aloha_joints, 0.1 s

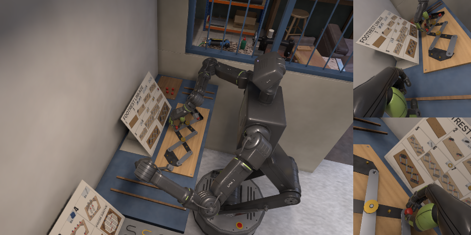R joints 81 36 -95 122 42 -73 75, 436 -53 854, 0 0 -100, 95 31 0, 10, tips 15 34 124, 24 59 125, 6 59 126, -10 43 56, -22 42 51. L joints 43 47 -11 85 -97 100 129, 490 339 920, 0 0 -100, -38 93 0, 18, tips 17 -24 106, 17 -70 108, 6 -43 74, -10 -40 66, -21 -39 60. Torso joints 367. Base. Camera 270 936 1950, 12 -69 -71, -98 -21 4
[0.750, 0.813, -0.199, 1.480, -1.692, 1.753, 2.252, 0.18, 0.017, -0.024, 0.106, 0.017, -0.070, 0.108, 0.006, -0.043, 0.074, -0.010, -0.040, 0.066, -0.021, -0.039, 0.060, 1.407, 0.631, -1.660, 2.131, 0.737, -1.281, 1.317, 0.10, 0.015, 0.034, 0.124, 0.024, 0.059, 0.125, 0.006, 0.059, 0.126, -0.010, 0.043, 0.056, -0.022, 0.042, 0.051, 0.367, 0.000, 0.000, 0.000]

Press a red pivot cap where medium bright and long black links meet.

[0.750, 0.813, -0.199, 1.480, -1.692, 1.753, 2.252, 0.19, 0.016, -0.023, 0.106, 0.017, -0.071, 0.108, 0.006, -0.043, 0.074, -0.010, -0.040, 0.065, -0.021, -0.039, 0.060, 1.408, 0.632, -1.660, 2.131, 0.737, -1.281, 1.317, 0.00, 0.015, 0.047, 0.120, 0.023, 0.054, 0.124, 0.006, 0.053, 0.123, -0.010, 0.042, 0.056, -0.022, 0.041, 0.051, 0.367, 0.000, 0.000, 0.000]
